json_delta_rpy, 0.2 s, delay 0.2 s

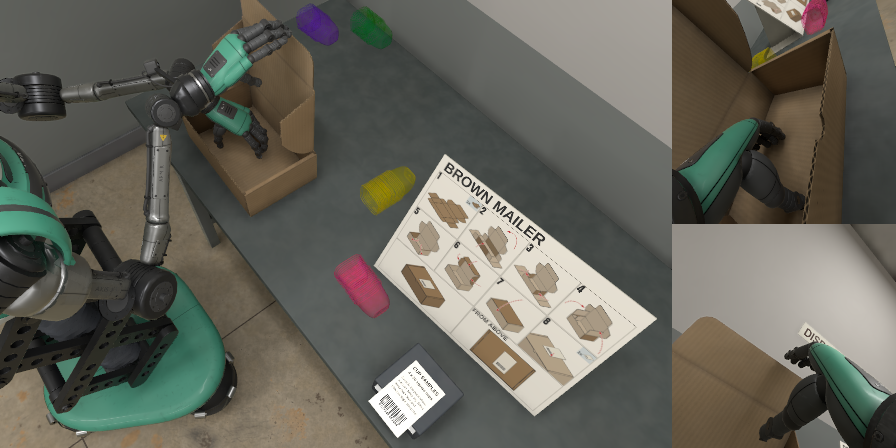R 569 -53 1142, 86 -1 -51, 51 -1 86, 96, tips 15 -12 123, 21 106 124, 4 107 126, -13 107 122, -28 103 103. L 504 21 836, 2 -1 -100, -61 79 -1, 86, tips 15 5 124, 21 -96 126, 4 -96 124, -12 -97 122, -27 -95 107. Base. Camera 213 -692 1794, 32 37 -87, 78 -62 2

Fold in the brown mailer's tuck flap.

{"right": {"position": {"x": -11.1, "y": -0.6, "z": -8.6}, "rotation": {"roll": 0.0, "pitch": -0.2, "yaw": -0.2}}, "left": {"grip": 0.87}}
